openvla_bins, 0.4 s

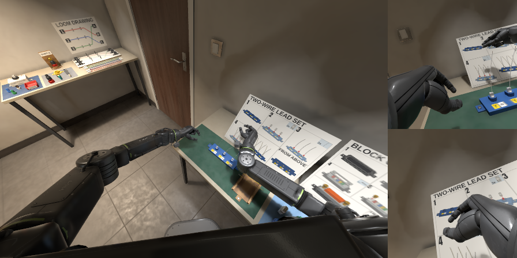R 257 -8 670, -23 -55 80, 87 -48 -8, 6, tips 12 26 105, 13 52 106, 6 37 62, -8 34 55, -18 33 50. L 19 43 742, 69 46 56, -51 86 -8, 8, tips 13 -24 105, 13 -54 105, 5 -37 62, -8 -34 55, -18 -33 50. Base. Camera 696, 0 -63 -77

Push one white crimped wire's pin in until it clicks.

123 127 129 128 128 128 17 128 128 128 128 128 128 128 128 128 128 128 128 128 128 128 128 128 128 128 128 128 27 128 128 128 128 128 128 128 128 128 128 128 128 128 128 128 128 128 128
